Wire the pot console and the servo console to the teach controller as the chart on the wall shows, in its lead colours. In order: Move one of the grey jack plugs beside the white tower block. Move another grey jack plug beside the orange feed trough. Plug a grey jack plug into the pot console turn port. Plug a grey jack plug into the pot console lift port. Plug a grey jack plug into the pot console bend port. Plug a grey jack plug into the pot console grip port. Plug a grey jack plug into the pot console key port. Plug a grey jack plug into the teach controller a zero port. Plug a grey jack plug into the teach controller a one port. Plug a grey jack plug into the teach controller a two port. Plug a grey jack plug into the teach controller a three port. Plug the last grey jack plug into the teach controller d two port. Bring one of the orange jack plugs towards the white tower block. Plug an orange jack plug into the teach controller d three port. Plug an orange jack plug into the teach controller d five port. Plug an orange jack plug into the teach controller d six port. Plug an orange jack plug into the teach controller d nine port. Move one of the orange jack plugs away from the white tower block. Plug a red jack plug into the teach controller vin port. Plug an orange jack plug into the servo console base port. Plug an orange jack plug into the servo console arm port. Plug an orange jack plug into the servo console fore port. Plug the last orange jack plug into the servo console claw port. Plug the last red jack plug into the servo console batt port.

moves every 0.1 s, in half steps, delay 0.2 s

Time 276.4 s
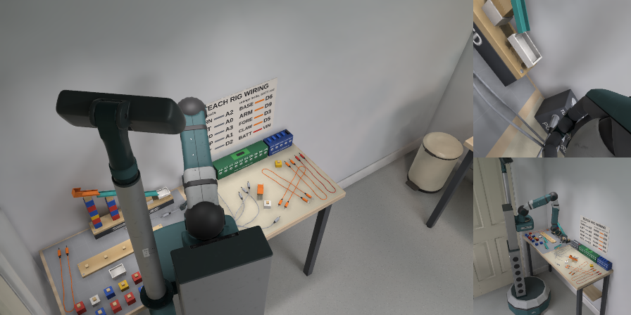C546 R466849525528594519445499583000t517539607i519551608m507545563e469710496

hold
hold
hold
hold
hold
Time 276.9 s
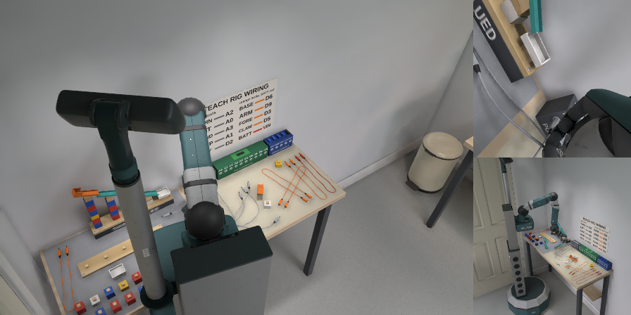C546 R466849525529593521442500582000t517539607i519551608m507545563e469710496

hold
hold
R509490487500502500500
R517482474500504500500
R520476466500504500500
R520478466500504500500
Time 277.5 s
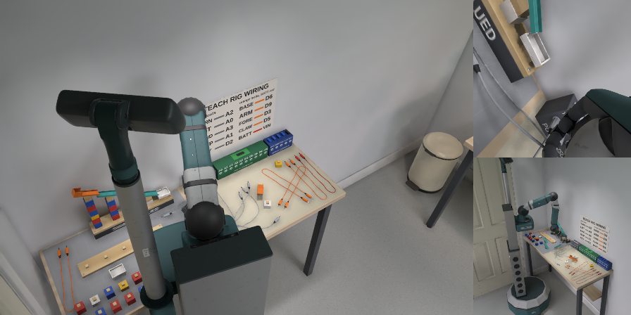C546 R467847522529593520443500582000t517539607i519551608m507545563e470709496

R514486476
hold
R493508509500498500500
R482518522500496500500
R477524529498494500500
